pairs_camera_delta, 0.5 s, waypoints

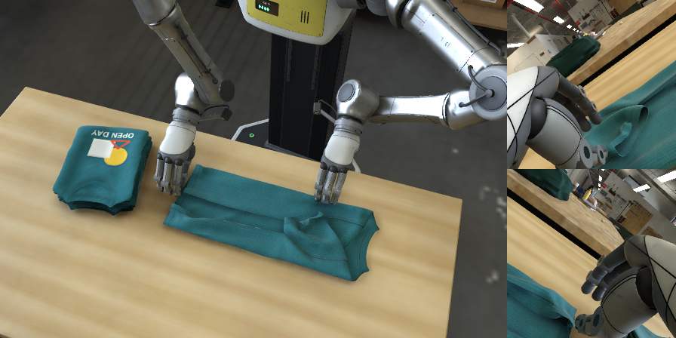R -177 40 1250, -12 86 49, -29 44 -85, 26, tips 15 30 134, 25 72 135, 7 72 135, -11 72 132. L 165 56 1246, -14 87 47, 28 -42 86, 26, tips 15 -30 134, 25 -72 135, 7 -72 135, -11 -72 131. Base. Camera 1908, 0 -60 -80

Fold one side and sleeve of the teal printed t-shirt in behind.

R: position x=+2 y=-2 z=-2 rotation rx=+0.2 ry=+0.0 rz=+0.0 grip=+1 thumb thumb_x=+0 thumb_y=+0 thumb_z=+0 index index_x=+0 index_y=+1 index_z=+0 middle middle_x=+0 middle_y=+0 middle_z=+0 | L: position x=+1 y=+0 z=+0 rotation rx=+0.1 ry=+0.1 rz=-0.2 thumb thumb_x=+1 thumb_y=-3 thumb_z=+0 index index_x=+1 index_y=-5 index_z=+1 middle middle_x=+0 middle_y=-2 middle_z=+1 | base forward=+0 left=+0 turn_left=+0.0
